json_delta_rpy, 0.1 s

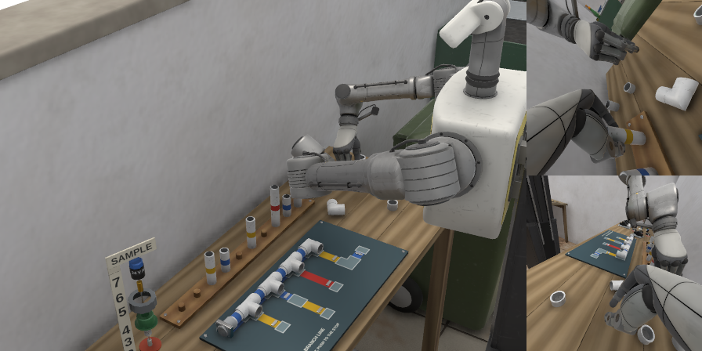R 474 -463 93, -34 5 -94, 14 99 0, 3, tips 16 36 134, 17 64 135, 7 47 80, -11 43 71. L 613 -316 87, 37 4 -93, -12 99 0, 13, tips 15 -28 134, 16 -67 136, 7 -47 79, -11 -43 71. Base. Camera -135 1336 1245, 40 -75 -52, -89 -45 -4

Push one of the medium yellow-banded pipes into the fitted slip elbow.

{"right": {"grip": 0.01, "index": {"index_x": -0.4, "index_y": 2.0, "index_z": 0.7}, "ring": {"ring_x": 0.0, "ring_y": 0.8, "ring_z": 1.1}}, "left": {"position": {"x": 0.0, "y": -0.4, "z": 5.2}, "grip": 0.00, "thumb": {"thumb_x": 0.0, "thumb_y": -3.1, "thumb_z": -0.8}, "index": {"index_x": 0.1, "index_y": 2.7, "index_z": -1.2}}}
